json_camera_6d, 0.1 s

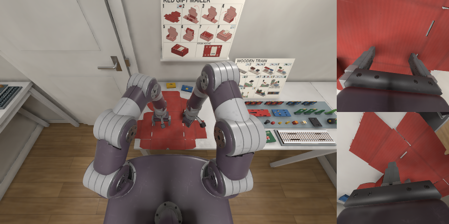R 128 85 820, 0 54 84, -64 65 -42, 0. L -46 81 894, 0 54 84, -100 -1 0, 94. Base. Head 0 57. Camera 811, 0 -54 -84
{"right": {"position": [0.128, 0.085, 0.820], "rotation": [0.771, 0.535, -0.346, -0.637, 0.646, -0.421], "gripper": 0.000}, "left": {"position": [-0.046, 0.081, 0.894], "rotation": [-0.007, 0.841, -0.540, -1.000, -0.005, 0.004], "gripper": 0.094}, "base": [0.000, 0.000, 0.000], "head": [-0.001, 1.000]}

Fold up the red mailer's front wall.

{"right": {"position": [0.114, 0.136, 0.795], "rotation": [0.925, 0.318, -0.208, -0.379, 0.773, -0.508], "gripper": 0.000}, "left": {"position": [-0.047, 0.088, 0.904], "rotation": [-0.007, 0.840, -0.542, -1.000, -0.006, 0.004], "gripper": 0.094}, "base": [0.000, 0.000, 0.000], "head": [0.000, 1.000]}
